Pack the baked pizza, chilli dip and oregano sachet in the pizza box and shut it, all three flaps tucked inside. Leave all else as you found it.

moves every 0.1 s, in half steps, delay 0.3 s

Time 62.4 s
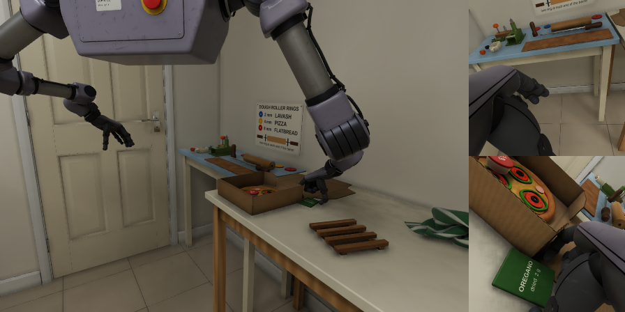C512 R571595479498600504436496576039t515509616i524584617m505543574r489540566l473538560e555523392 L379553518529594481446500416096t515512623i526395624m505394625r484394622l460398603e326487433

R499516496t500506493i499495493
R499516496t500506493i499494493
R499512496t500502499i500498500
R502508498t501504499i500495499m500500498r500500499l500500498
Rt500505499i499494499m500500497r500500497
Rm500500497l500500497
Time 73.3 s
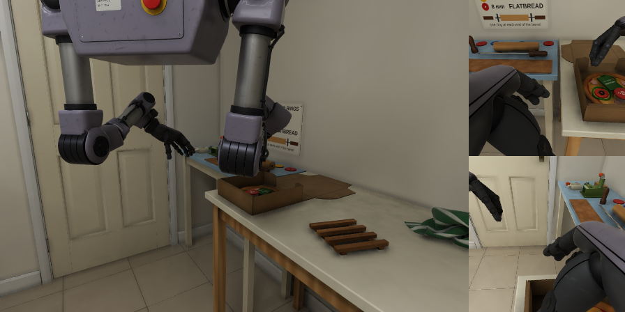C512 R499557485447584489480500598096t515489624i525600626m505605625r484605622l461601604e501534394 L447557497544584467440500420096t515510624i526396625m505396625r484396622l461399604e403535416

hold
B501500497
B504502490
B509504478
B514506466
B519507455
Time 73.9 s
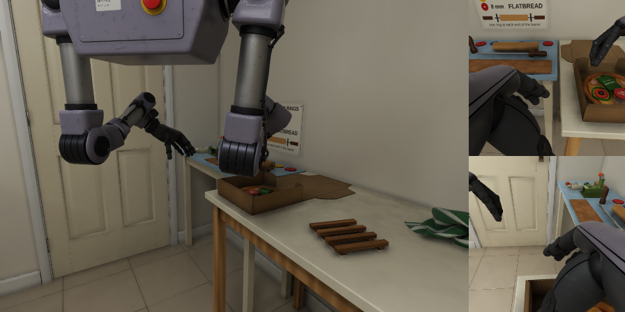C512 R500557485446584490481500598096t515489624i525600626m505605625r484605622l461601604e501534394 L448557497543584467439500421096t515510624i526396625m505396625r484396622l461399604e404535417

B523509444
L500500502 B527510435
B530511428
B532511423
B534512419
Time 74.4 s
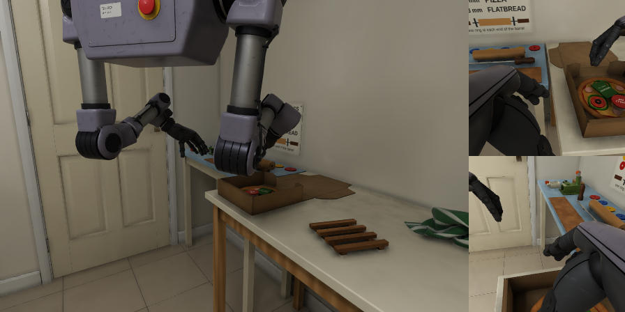C512 R511557487446584498495499600096t515489624i525600626m505605625r484605622l461601604e499534396 L461557506538584461428500430096t515510624i526396625m505396625r484396622l461399604e405535430

B534512418
B535512417
B534512419
B532512423
B530511428
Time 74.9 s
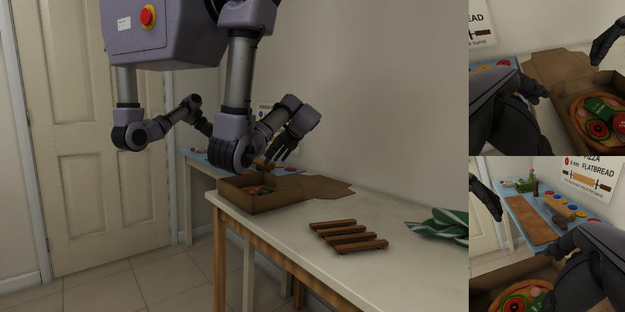C512 R535557485447584515526499596096t515489624i525600626m505605625r484605622l461601604e496534403 L494557519524584451410500456096t515510624i526396625m505396625r484396622l461399604e418535466

B527510434
R500500500 B523508443
B519507452
B515506464
B511505475
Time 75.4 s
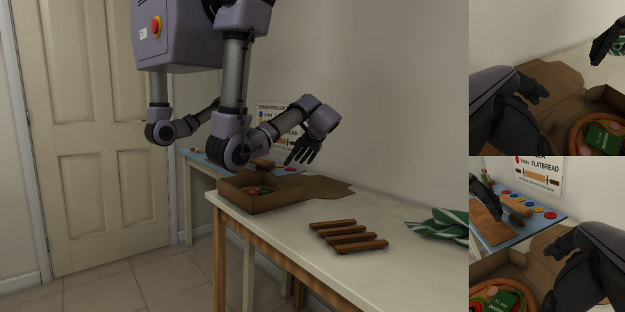C512 R553557479453584528549499587096t515489624i525600626m505605625r484605622l461601604e494534408 L522557521511584447402500480096t515510624i526396625m505396625r484396622l461399604e435535489

B506503486
hold
hold
hold
hold
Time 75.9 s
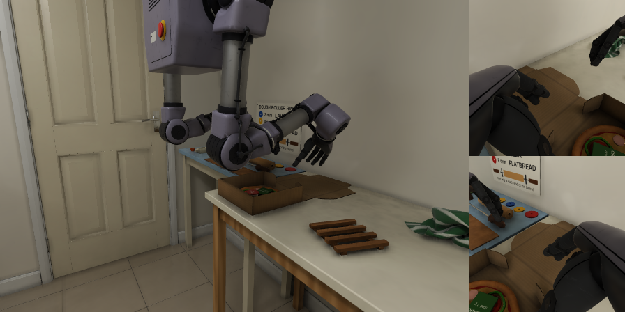C512 R558557476455584531556499583096t515489624i525600626m505605625r484605622l461601604e494534411 L531557521507584446401500488096t515510624i526396625m505396625r484396622l461399604e442535496

hold
hold
R499532502 L499532502
R498564506 L495564504500498500500
R495580506500498500500 L492580504
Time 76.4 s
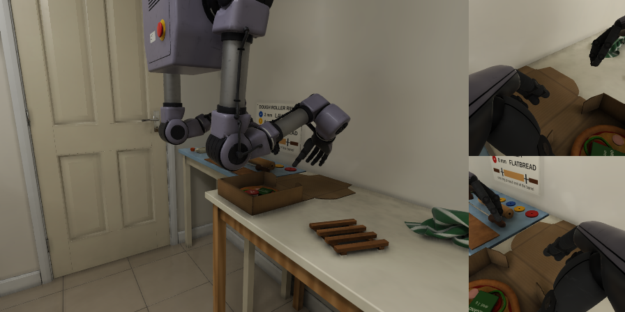C512 R558557476455584531556500583096t515489624i525600626m505605625r484605622l461601604e494534411 L530557521507584446401500487096t515510624i526396625m505396625r484396622l461399604e441535495

R496578505 L493578502
R499572502 L498570503
R499562502 L499562502
R499554502 L499556502
R499550502t500502500i500503499m500498500r500499500 L500550500500498500500t500497501i500502501m500502500r500502500
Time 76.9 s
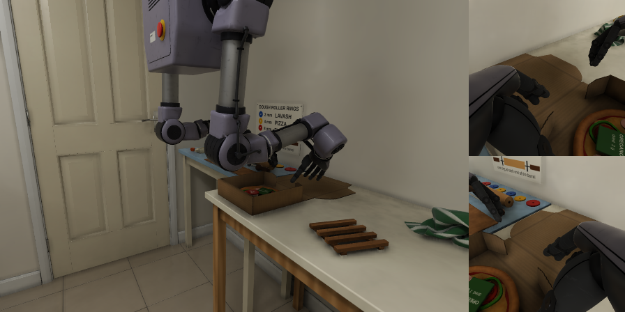C512 R558573477455584531555500583096t515489624i525600626m505605625r484605622l461601604e493534409 L529573521507584446401500487096t515510624i526396625m505396625r484396622l461399604e438535496

R495530504500506500500t500504501m500499500r500496500l500498501 L502530494500494500500t500496501m500501500r500504500l501502501
R491510506500508500500t500516503i500495501m500495500r501494500l501496502 L502510487500490500500t500488503i500505502m500503501r500505500l501504502
R486500505500502500500t499504500i500502499m500497500r500499500l500499500 L498500486503498500500t500497500i500501500m500503500r500502500l500501500
R489500502500492500500t500504500i500501499m500495500r500497500l500499501 L496498489501508498500t501496500i500501500m500505500r500504500l500501501
R490500503500486500500t502503500i501505498m500495500r500496500 L497500490500514500500i500501499r500504500
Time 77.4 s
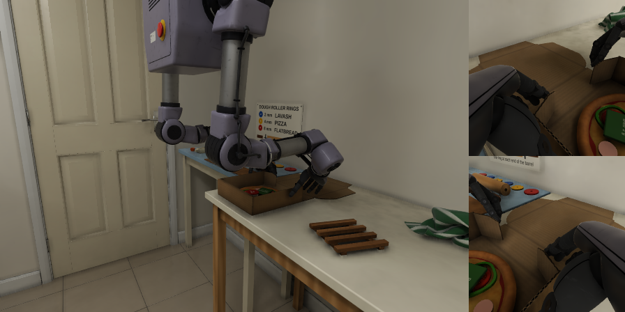C512 R557585478456584532558500582092t515493624i525598627m505603625r484601622l461599605e493534409 L529585520509584446401500483093t514507625i525400626m505397625r484399622l461401605e438535494

R489500502500484500500t503505500i500502498m500495500l501497502 L496502489499514502500t502496500i500503500m500505500r500505500l501503502
R490500500500486500500t502505500i500500498m500495500r500496500l501494503 L494500491500514500500t502496500i500503499m500505500r500505500l501506503
R491500498500488500500t503518501i500498500m500496500l501496502 L495500494500514500500t502495500i500504500m500505500r500505500l502507503
R492500497500488500500t503535499i499489502m500492500 L495500494500512500500t502494501i500504500m500505500r500505500l501503501
R494500498500488500500t504549494i499480503m500489500 L496500495498512499500t502499500i500502500m500505500r500505500l501504501
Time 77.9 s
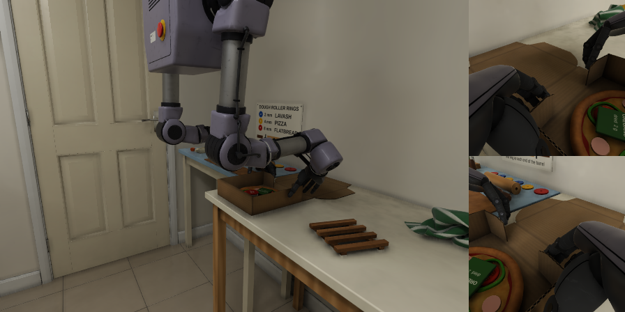C512 R554585478452584527549500587083t513497624i525596626m505595625r485596622l462596606e494535410 L528585518503584446400500494085t513503624i525403626m505404625r485405622l462404606e439535495

R494500498500490500500t505540494i499481502 L494500495498510499500i500499500m500505500r500505500l501503501
R493500500502492501500t506538486i498478496m500483497r500497500l500498501 L494500495500508500500m500505500r500505500l501506501
R493498500502492501500t506524490i499484494m500484497r501494500l501495502 L495500494500508500500i500499500m500505500r500505500l501506501
R494498501500494500500t504511496i500495498m500491499 L496500495500506500500m500505500r500505500l501506500
R494498501500496500500t502497502i501508503m500503501r500499500l500501500 L496500495497504500500t504483502i500507501m500502500r500499500l500499500
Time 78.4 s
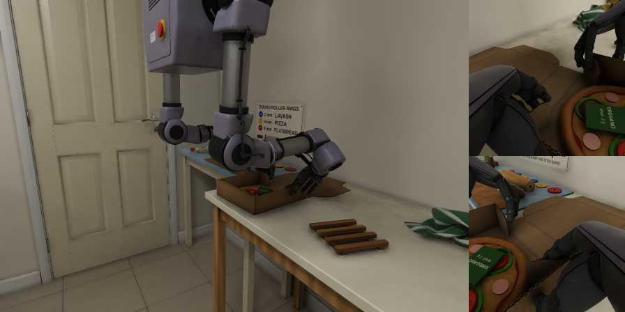C512 R552585476450584521539500592030t512534622i523575628m505582625r485594622l462593607e496535409 L526585517498584446400500504081t511504623i525404625m505412625r486413622l463412609e440535498

R494500498502496501500t500490504i501511504m500509501r500504500l499506498 L494500495500504500500t505464500i499516501m500505499
R495500496502496501500t500490503i501510502m500510501r499506500 L495500496500502500500t506448494i498524500m500510498
R495502494t501496502i500504501m500504500r500502500l499502499 L497500498t505452492i499521499m500510498
R492502497t503501500r500501500 L498500496498500499500t507458487i498522495m500515497r500501500l500502500
R491504498t508497501i501514498r500499500l500501500 L498500496t508466487i499519494m500525495r501507500l501505500
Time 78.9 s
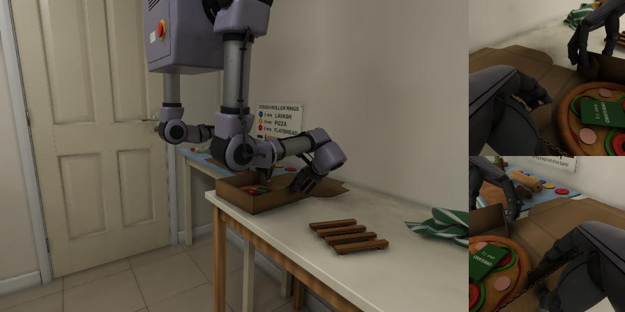C512 R552585475449584519534500594036t509530623i523577628m505584625r485595622l462594607e497535409 L524585517494584446400500510054t511488625i524418627m505419625r486414622l464413609e440535498

R493504500i501514497m500496500r500496500l500499501 L501498496498498499500t508478492i499511496m500517498r500505500l502508500
R494504498t508497501i502519497m500492500r501493500l501496502 L502498497t507489497i500500501m500510500r501508500l502509500
R492502497500504500500t506497501m500489500r501490500l502492503 L498498499498494499500t508495499i501492503m500505500r500502500l502510500
R492502497t505507499i500498500m500499500r501492500l502491502 L496498499t508497500i501491503r500506499l502510500
R495500496500506500500t505526493i499483501m500499499 L494500501500492500500t507497500m500503499r500502500l502510500
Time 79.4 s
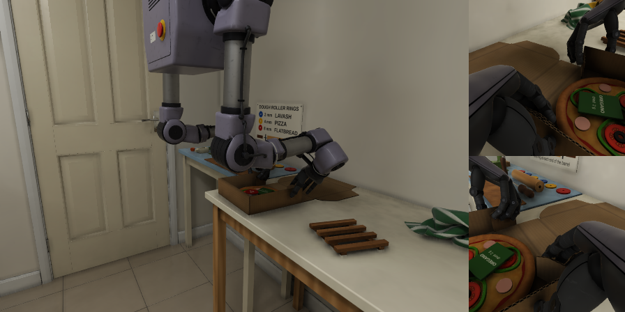C512 R551585474449584519534500594052t510521624i525594626m505582625r485592622l462593608e497535408 L523585517494584446401500511015t509468622i522442621m505434624r486415622l465422609e439535499

R498500496502506501500t506541484i498474500m500497498 L497500500500492500500t507494499i500498500m500503499r500505499
R498500496502506501500t506539483i498478499m500491497 L499500502500492500500t508481494i500505498m500505498r500506499
R498500499500506500500t507531487i499483498m500485497r501491499 L500500497500492500500t508471489i499511496m500507497r500507499
R502498497t509528488i499486496m500484497r501489500l501496500 L504500491t509469488i499511497m500507497r500507500
R506498492t510527489i499489496m500485498l501493500 L509498484t509469488i499510498m500511497l500501500
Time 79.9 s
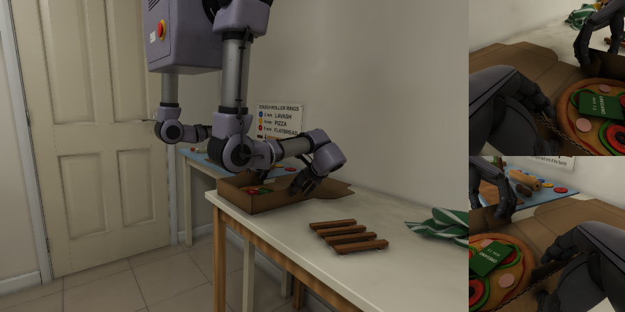C512 R550585472450584520537500593021t509539619i523575626m505575624r485590622l464584610e495535406 L522585517496584445400500507021t511472623i522435623m505436624r486420621l468434609e436535499

R511500486t511528488i500492497m500485497r501488499l502491500 L514498478t510472489i500505499m500512496r500508499l501504500
R514500481t510525490i500499500m500487497l502490500 L516500475t510476492i500501501
R513500482t510520492i501505501r500495500 L516500475t510483495i500496501m500508497r500503500
R511502486t509514495i501508502m500490497r500497500 L514500478t510490498i501493502m500506498
R506502492t509507498i501510502m500493498 L508500486t510494500i501491503m500505499r500502500
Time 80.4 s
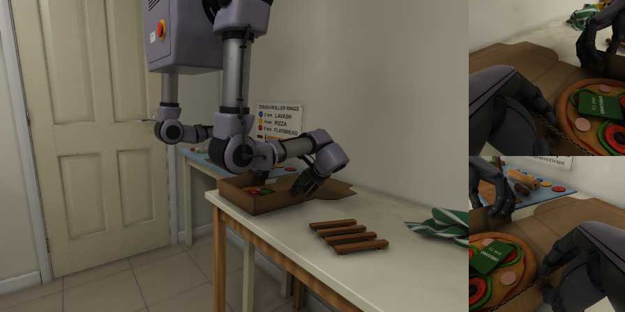C512 R552585469450584520537500593008t508542621i522560622m505570625r485589622l466574610e497535402 L523585515497584446400500506012t509469622i521446621m505436625r486418622l469437609e438535495

Rt509503500i501509502m500495499r500499500 Lt510497500i501492502m500504499r499501500
Rt509502500i501507501r500498500 Lt509498500i501494502m500503499r499501500
Rt508504500r500493499 Lt508498500i500496501m500502499r499501500
R496502502500502500500t506505500i500501500m500496499r500495500 L501500496500498500500t505498500
R496502505500492500500t502502500i500498500m500499500r500499500 L501500498500508500500t501499500i500501500m500501500
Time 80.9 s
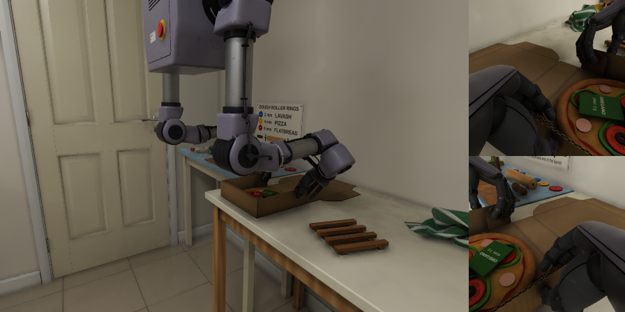C512 R554585467450584521537500593017t509539622i523573625m505570626r485589622l467570610e499535399 L525585512497584446400500506021t511472623i522435624m505437626r486418622l469438609e440535492

R497502508500484500500t500501500i500498500m500502500r500502500l500501500 L500500503500516500500t499499500m500499500r500499500l500499500
R499502512502486501500t500500499i500499500r500503500 L503500502500514500500t499500500i500501499m500498500r500498500l500498500
R499502512t500502499i500499500m500501500r500502500l500499500 L504500501500508500500t500499500m500499500l500499500
R500502507500498500500t501502499i500501500l500501500 L507500498m500499500l500499500
R500502507t501502500i500502500m500501500r500502500l500502500 L506500499t501500500i500498500m500499500r500498500l500498500
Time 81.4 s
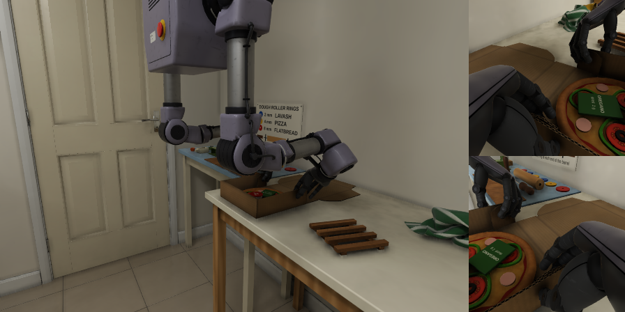C512 R554585468448584516529499596020t508536623i523573625m505571626r485589622l467571610e502535402 L525585512493584446401500514024t510475624i522435625m505436626r486418622l469438609e442535495

R500502510t502497500i501506500m500505499r500506500l499506500 L507502500t502502500i501494501m500494500r500495500l499494500
R503502510500502500500t504497500i500502500m500502499r500502500l500502500 L507502500500498500500t504499499i500496500m500495499r500498500l499496500
R503502510500504500500t505494500i500504500m500504499r500504500l499503500 L507500500500496500500t505501500i501494501m500491499r500496500l499493500
R501502508500506500500t507492500 L507500500500494500500t505499500r500498500l499495500
R501500508500508500500t508488500i501506500m500505499r499506500l499505500 L508500499500492500500t506501500i501493501m500492499r500495500l498492500
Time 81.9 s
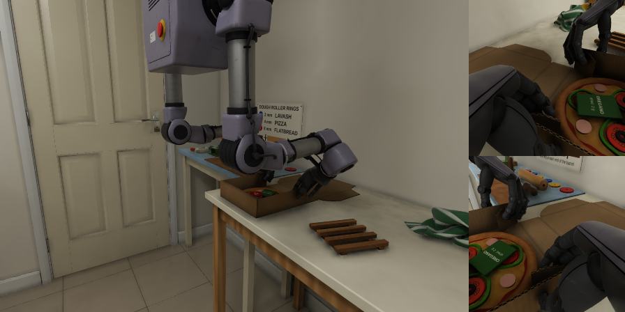C512 R555585469448584516528500596031t507530623i523577625m505575626r485594622l466575610e503535404 L527585512492584446401500515035t510481624i523430625m505430626r486413622l468433609e444535495

R502500507502508501500t509489501r500504500l499503500 L508500499500492500500t506500500m500497500
R504500505502510501500t509488500i501507500m500504500r499506500l499505500 L507500500500490500500t506502500i501493500m500497500r499494500l498493500
R504500505500510500500t508491500i501506500m500503500r500505500l499505500 L509500502500490500500t506501500
R502500507500512500500t507491500i501508501m500506501r499507499l499507500 L506500502500488500500t505503500i501494500m500496500r499494500l499494500
R505500506500512500500l499506500 L508500503500488500500t504501500i500497500m500497500r500497500l499497500
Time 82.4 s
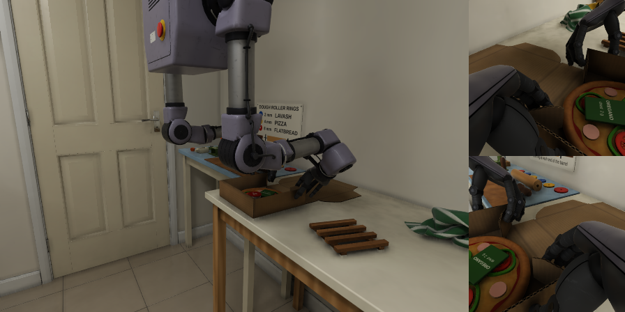C512 R556585471449584519534499594055t515511624i524583625m505580625r485599622l465579610e502535404 L529585513495584446400500509050t514487624i523422625m505422625r485408622l466423609e445535494

R506498505500514500500t504494500i501507500m500507500 L508498503498486499500t504503500i501495500m500495500r499495500l499495500
R506498505500514500500t503495500i501506500m500506500r500501500l499504499 L508498503498486499500t503501500
R506498505500516500500t502493500i501508500m500508500l499507498 L506498505500484500500t503503500i501494500m500494500r499494500l499494500
R508500503500518500500t501496500 L505500506500482500500t502500500i500496500m500497500r500497500l499497500
R509500502500520500500t501495500i501506500m500507500l498507497 L504500508500482500500t502503500i501494500m500494500r499494500l499496499
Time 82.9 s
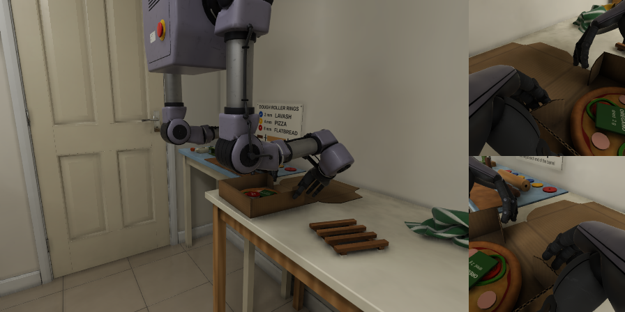C512 R557585472451584524543499590078t518499624i525594626m505589625r484606621l463588610e500535404 L531585514501584445400500499065t516495624i524414625m505416625r485401622l464416609e444535492

R510500500500518500500t501496500i500505499m500506500l499506497 L502500507500482500500t502500500i500497500m500497500r500497500
R507500500500514500500t501494500i501505499m500508500l498507497 L504500505500486500500t501503500i500495500m500494500r500497499l499496499
R506500499500510500500t500495499m500507500l498507497 L503500502500490500500t501506500i501493500m500493500l499494498
Rm500504500 Lt501511500i501491500m500490500l498493497
Rt499500500m500501500l500502499 L500500500t501512498m500491500l498493497
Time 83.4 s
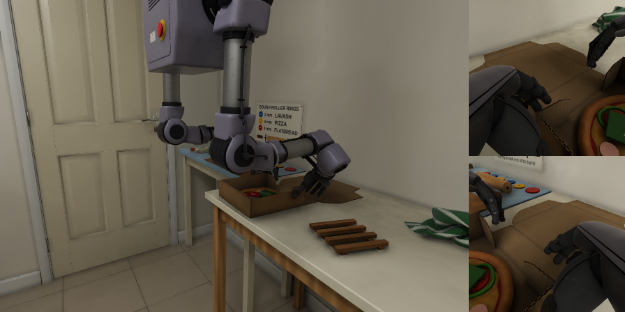C512 R560585473455584530555500583096t518489623i526604625m505599626r484606621l462595607e497535403 L532585515508584446401500485076t517500624i525408625m505410625r484394622l463410609e441534489

Rt498504501 Lt500508498i500496500m500494500
Rt498505501 Lt498500500i500499500
R500500497t498504501i500499501 L499500502t498497501
R506496489i500498501 L494496511
R511490478i500497501 L489490522t499497501
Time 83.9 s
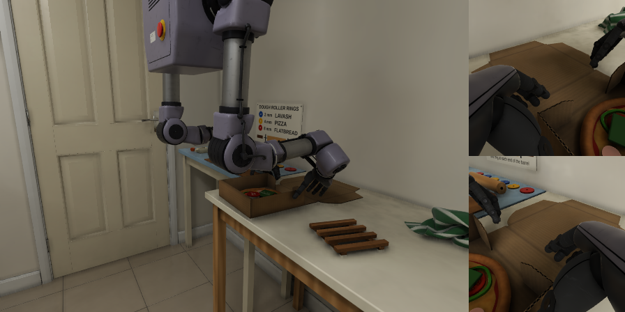C512 R560585473456584532557499582096t516489623i526606624m505603626r484606621l461599605e496535403 L532585516510584446401500483096t517513623i526397625m505398625r484394621l461401605e441534489

R512470477 L486470525
R513452482499502502500t500503500i500499500m500499499r500498500l500498501 L492452521499498502500t499496501i500502500m500502500r500503500l500501501
R520444490497510508500t500507500i500496500m500496499r501494500l501496502 L503442520492492507500t500493500i500505500m500505500r501506500l501504502
R528446499492520517500t500509500i499493500m500492500r501491500l502493503 L518444519485482514500t500490500i499508500m500509500r501509500l501506503
R540454510485532526500t500510500i499491500m500490500r501490500l502492503 L537452520475470524500t500489500i499510500m500511500r501510500l502508503
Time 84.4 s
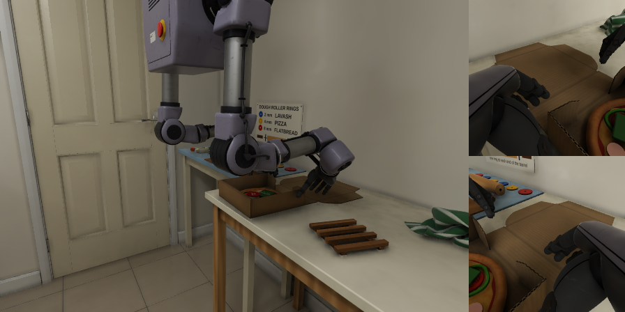C512 R562579468456584531558500582095t515492624i526602625m505603625r484606622l461598605e498535398 L530579520510584446402500482095t515508624i526399626m505398625r484394621l461401605e438535493

R551462518482542534500t500511500i499490500m500489500r501490500l502490503 L552458524466462529500t500490500i499510500m500511500r501511500l502509503
R556470525480550537500t500507500i499490500m500489500r501489500 L561466526463456532500t500495500i499509500m500505500r501511500l502508502
R556476525480552537500t500505500i500496500m500495500r500495500 L562472524465454534500t500495500i500504500m500505500r501506500
R554482525481552536500i500496500m500496500r500495500 L561480519465454534500t500496500i500501500m500501500r501505500
R555486527480554533500t500505500i500499500m500501500r500496500 L563484520465454534500t500484499i500506500m500505500
